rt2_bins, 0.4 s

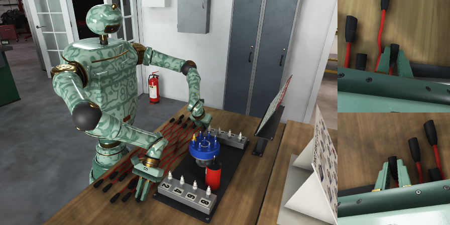R 465 -323 16, -2 -58 -81, -100 3 0, 16. L 486 281 16, 9 56 -82, 99 -10 4, 16. Base. Camera 897 -833 709, -45 77 -46, 87 50 -2

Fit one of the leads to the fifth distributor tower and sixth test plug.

0 128 132 147 131 126 128 255 126 122 148 127 128 128 254 128 128 128
